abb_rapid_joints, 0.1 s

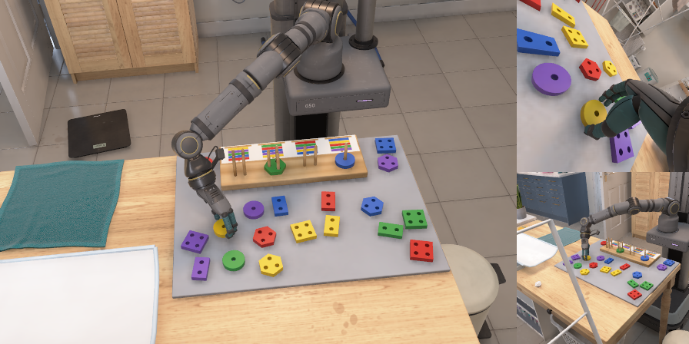R joints 28 75 -37 46 79 70 -100, 553 -309 780, 0 0 -100, 87 50 0, 50, tips 13 8 104, 18 69 105, 3 71 105. Torso joints 493. Base. Camera 1427 -249 1813, -71 3 -70, 9 99 -5
MoveAbsJ [27.5,74.6,-37.2,46.1,78.6,69.7,-100.0], vmax, fine, tool0;
g_MoveTo 49.7;
Set_thumb [13.0,7.9,104.4];
Set_index [18.2,69.4,105.2];
Set_middle [3.3,70.9,105.2];
Set_torso [492.5];
Set_base [0.0,0.0,0.0];

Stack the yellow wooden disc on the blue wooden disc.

MoveAbsJ [27.7,75.1,-37.0,45.8,78.7,69.4,-100.2], vmax, fine, tool0;
g_MoveTo 33.0;
Set_thumb [12.9,10.3,104.4];
Set_index [17.7,66.7,105.2];
Set_middle [3.3,69.1,105.2];
